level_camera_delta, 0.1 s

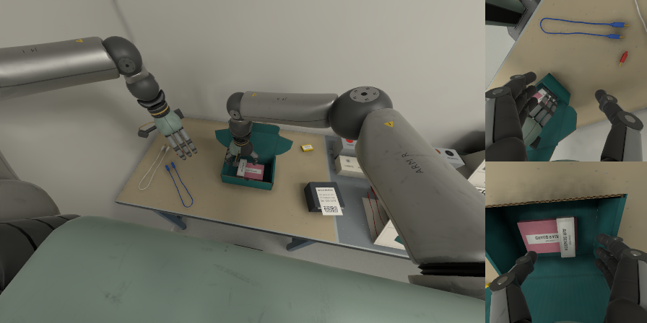R -1 605 409, 2 100 7, -98 1 18, 94, tips 0 -57 145, 23 55 147, 0 55 146, -23 55 147. L -225 478 396, 19 98 -8, -54 17 83, 95, tips 0 57 145, 23 -55 147, 0 -55 146, -23 -55 146. Base. Head 11 56. Camera 701, 0 83 56, 100 0 0

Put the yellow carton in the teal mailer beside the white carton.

R534478493503497500501t500499500i500500500m500500500r500500500 L500500500500500500501t500500500i500500500m500500501r500500501 B500500500
